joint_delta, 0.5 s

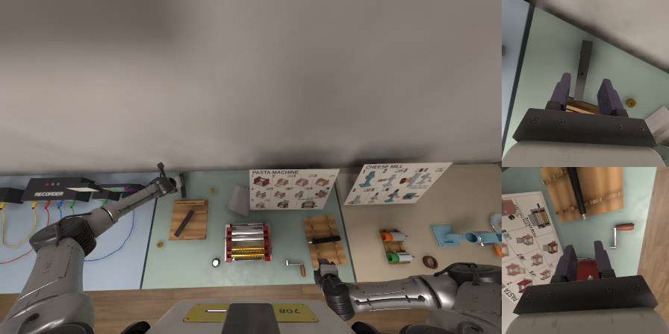R joints 17 61 -112 132 -20 -83 15, 88 -290 1105, 34 -16 -93, -94 -3 -34, 30. L joints 33 49 -80 74 28 -36 -109, 469 404 1000, 39 10 -91, 26 -97 0, 46. Torso joints 752. Base. Head 0 69. Camera 216 0 1875, 36 0 -93, 0 -100 0

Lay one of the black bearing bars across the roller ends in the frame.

L486419487340497587479500 B500500500 E501500
